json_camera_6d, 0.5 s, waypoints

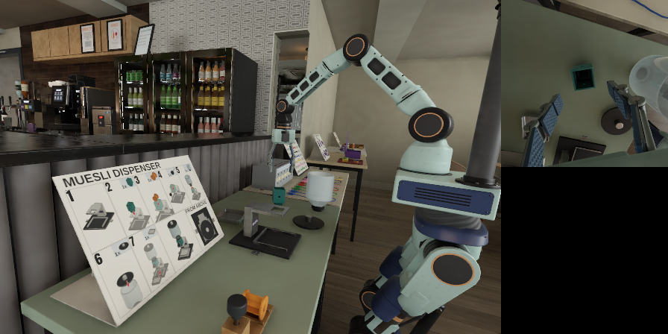R 142 8 1150, -5 99 16, 99 3 12, 84. Base. Camera 383, 5 -98 -17
{"arm": {"position": [0.142, 0.008, 1.150], "rotation": [-0.118, -0.167, 0.979, 0.992, 0.026, 0.124], "gripper": 0.084}, "base": [0.000, 0.000, 0.000]}

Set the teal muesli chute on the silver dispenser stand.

{"arm": {"position": [0.137, 0.055, 1.163], "rotation": [-0.011, -0.173, 0.985, 0.999, 0.048, 0.020], "gripper": 0.084}, "base": [0.000, 0.000, 0.000]}
